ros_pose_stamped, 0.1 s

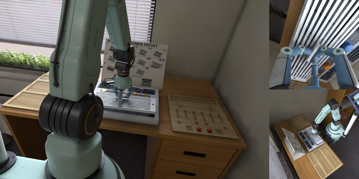R 316 -63 74, 1 0 -100, 100 1 1, 4, tips 0 -14 132, 7 5 131, -4 5 131. Base. Camera -325 -175 562, 84 7 -54, 13 -99 7
pose: {position: {x: 0.3161, y: -0.0628, z: 0.0740}, orientation: {x: 0.705, y: 0.709, z: 0.004, w: 0.002}}
gripper: {position: 0.0040}
thumb: {thumb_x: 0.0000, thumb_y: -0.0145, thumb_z: 0.1324}
index: {index_x: 0.0071, index_y: 0.0053, index_z: 0.1307}
middle: {middle_x: -0.0043, middle_y: 0.0052, middle_z: 0.1312}
base: {forward: 0.0000, left: 0.0000, turn_left: 0.000}

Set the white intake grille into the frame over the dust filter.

pose: {position: {x: 0.3162, y: -0.0629, z: 0.0740}, orientation: {x: 0.705, y: 0.709, z: 0.005, w: 0.006}}
gripper: {position: 0.0000}
thumb: {thumb_x: 0.0000, thumb_y: -0.0022, thumb_z: 0.1233}
index: {index_x: -0.0053, index_y: -0.0034, index_z: 0.1184}
middle: {middle_x: 0.0097, middle_y: -0.0068, middle_z: 0.1162}
base: {forward: 0.0002, left: 0.0000, turn_left: 0.000}
